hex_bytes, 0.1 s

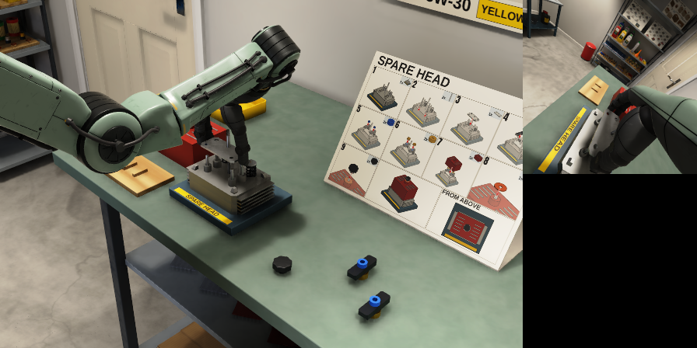R -77 649 1146, 0 100 0, -68 0 73, 96, tips 20 -1 149, 31 113 150, 9 114 150, -14 51 67. Base. Camera 785, 0 53 85, 100 0 0

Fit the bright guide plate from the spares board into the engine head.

80F80387B8008008004BA800800800800800800800800800800800800800800800
